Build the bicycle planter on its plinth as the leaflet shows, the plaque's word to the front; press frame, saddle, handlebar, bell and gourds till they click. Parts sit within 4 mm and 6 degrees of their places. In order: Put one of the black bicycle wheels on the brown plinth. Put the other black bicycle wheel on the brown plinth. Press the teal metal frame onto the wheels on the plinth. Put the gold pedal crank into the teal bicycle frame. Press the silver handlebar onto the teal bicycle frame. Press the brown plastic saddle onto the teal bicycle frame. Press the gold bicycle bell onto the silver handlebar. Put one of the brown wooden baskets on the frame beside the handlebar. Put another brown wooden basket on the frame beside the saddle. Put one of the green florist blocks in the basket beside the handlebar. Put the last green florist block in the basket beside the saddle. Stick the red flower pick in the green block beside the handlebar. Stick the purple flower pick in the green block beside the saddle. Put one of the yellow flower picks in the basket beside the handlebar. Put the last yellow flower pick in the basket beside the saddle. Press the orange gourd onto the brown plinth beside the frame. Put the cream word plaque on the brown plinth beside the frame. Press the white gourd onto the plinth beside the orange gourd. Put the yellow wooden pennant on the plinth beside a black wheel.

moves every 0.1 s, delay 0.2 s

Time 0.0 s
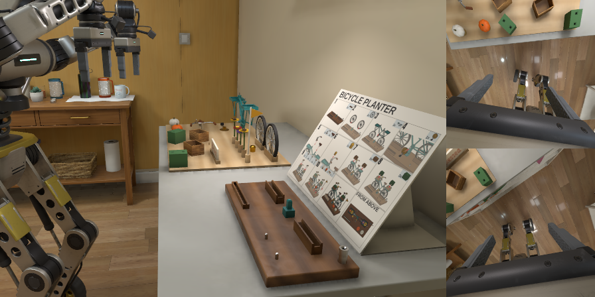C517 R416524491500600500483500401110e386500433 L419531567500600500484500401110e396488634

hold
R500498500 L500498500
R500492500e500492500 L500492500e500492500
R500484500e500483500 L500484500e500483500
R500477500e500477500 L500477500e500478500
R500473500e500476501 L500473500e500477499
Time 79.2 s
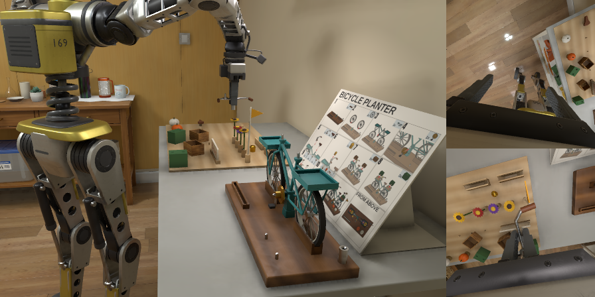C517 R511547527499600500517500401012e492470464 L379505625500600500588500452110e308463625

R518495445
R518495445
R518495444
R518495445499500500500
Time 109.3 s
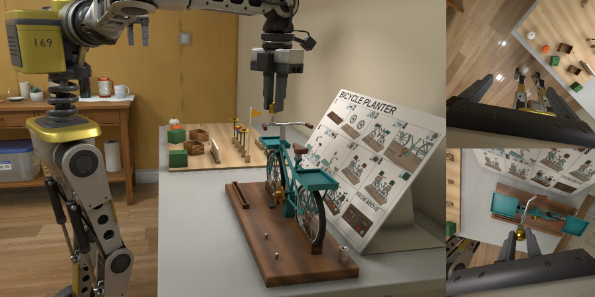C517 R529535443499600500563500422021e460475424 L417505618500600500564500423110e351463645

R500506500
R500506500
R500506500
R500506500
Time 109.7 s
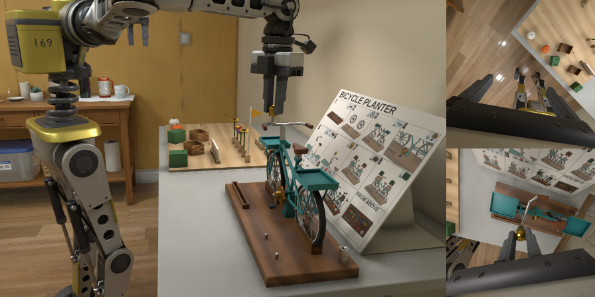C517 R529537443498600499563500422021e460476424 L417505618500600500564500423110e351463645

R500506500
R501506500
R500506500
R500506500
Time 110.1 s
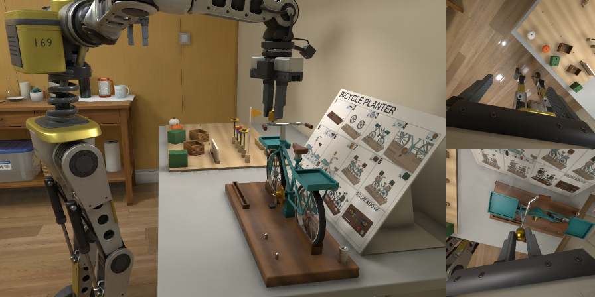C517 R529539443498600499563500422021e461476424 L417505618500600500564500423110e351463645

R500505501
hold
hold
R501503501500500500525
R501501501
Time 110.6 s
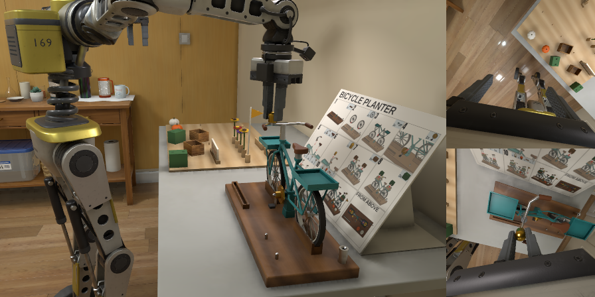C517 R529540443499600499563500422021e461476425 L417505618500600500564500423110e351463645

R501495501
R500485500
R500476499
R500472500
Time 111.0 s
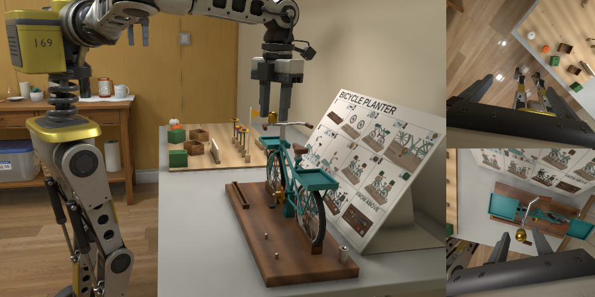C517 R529539443499600499563500422046e461476425 L417505618500600500564500423110e351463645

R500472500
R500476500
R500485500
hold
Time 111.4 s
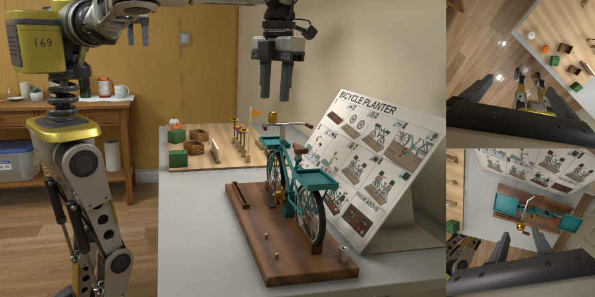C517 R529529443499600499563500422046e460475424 L417505618500600500564500423110e351463645

hold
hold
hold
R493507515500494500540
R485513530500488500540
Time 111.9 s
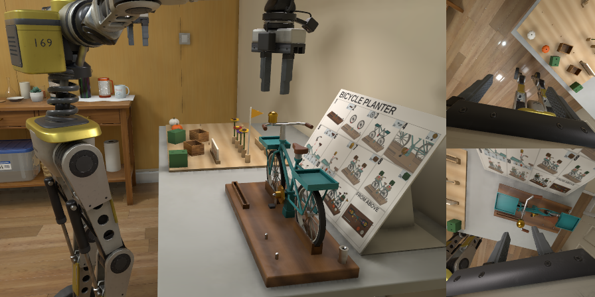C517 R529525443499600499563500422046e460475424 L417505618500600500564500423110e351463645

R478517540500484500534
R476519544500483500500
R476521547501482500500
R476522547501482500500
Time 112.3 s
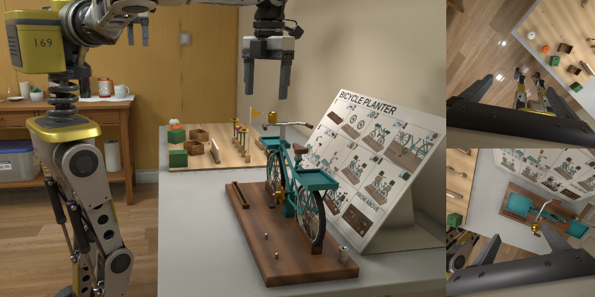C517 R524530454499600498574500432087e459474424 L417505618500600500564500423110e351463645

R475521547501482500500
R475521547501482500500
R476521546501482501500
R476521546501482500500
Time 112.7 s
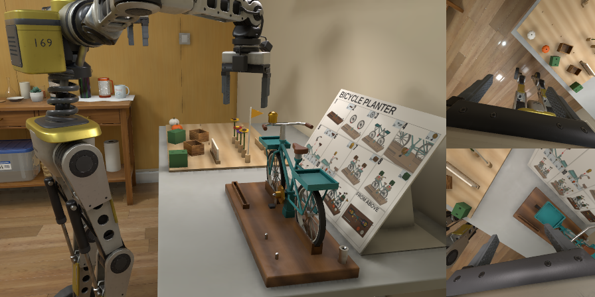C517 R513539474500600499589499454094e462476425 L417505618500600500564500423110e351463645

R476521547501482500500
R476521547500481500500
R476522546500482500500
R476522546501482500500
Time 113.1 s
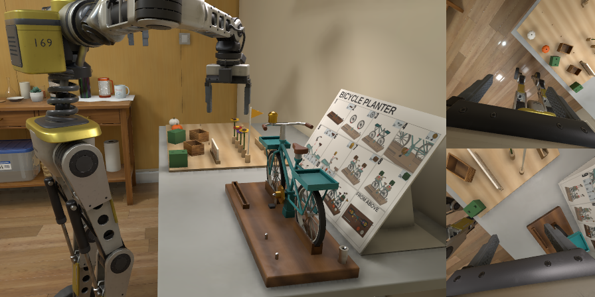C517 R503548494500600499598500480094e471483430 L417505618500600500564500423110e351463645

R475521546501482500500e526531535
R475521547501482500500e524532539
R476521547501482500500
R476522546500482501500
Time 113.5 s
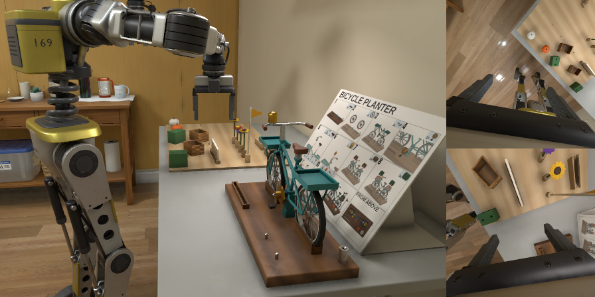C517 R493557514500600499600500507094e483497443 L417505618500600500564500423110e351463645

R476521546500482500500
R476520546501482500500
R478518541501484500500
R482515534500487500500
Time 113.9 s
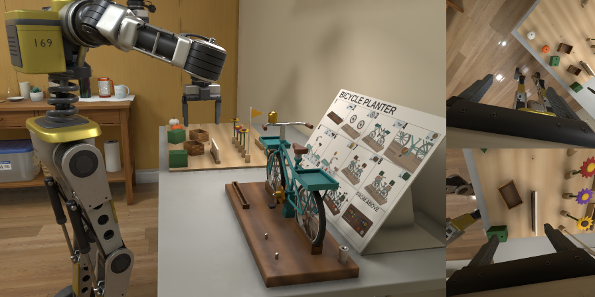C517 R483567534500600500594500533094e491511462 L417505618500600500564500423110e351463644

R490509520500492500500
R497503507
R500500500
hold
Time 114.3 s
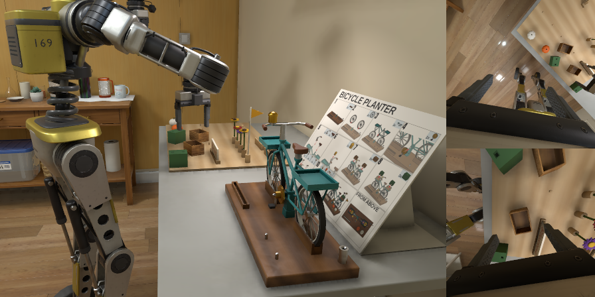C517 R476573548500600499586501551094e492519478 L417505618500600500564500423110e351463645

R500502500501500500480
R501514500
R501527500501501500500
R500535500
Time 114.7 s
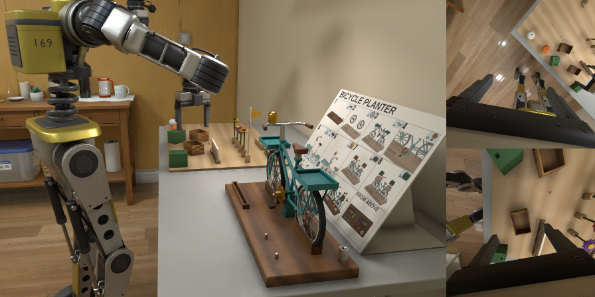C517 R476573548500600500586500551089e492519478 L417505618500600500564500423110e351463645

R500534500
R500528500
R500519500
R500510500
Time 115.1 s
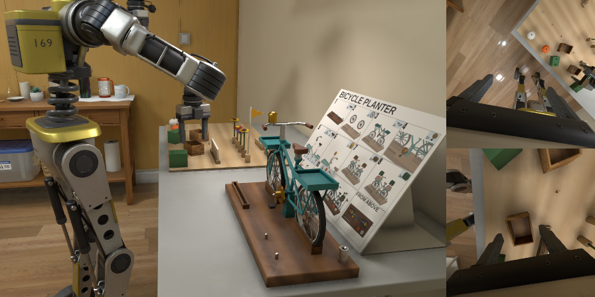C517 R476586548500600501587500550074e490524477 L417505618500600500564500423110e351463645

hold
hold
R500499500500500500460
R500499500500501500460
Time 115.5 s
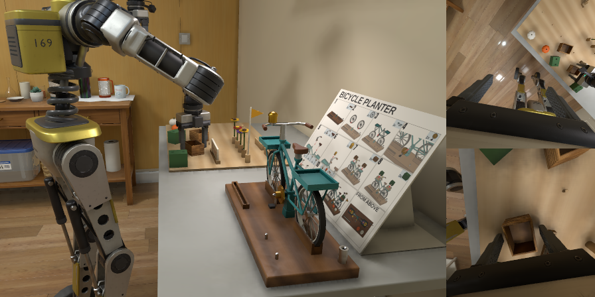C517 R476592548500600501587500550074e488526477 L417505618500600500564500423110e351463645

R500500500500501500460
R500500500500500500490
R500498500500500500490
R500490500500500500490
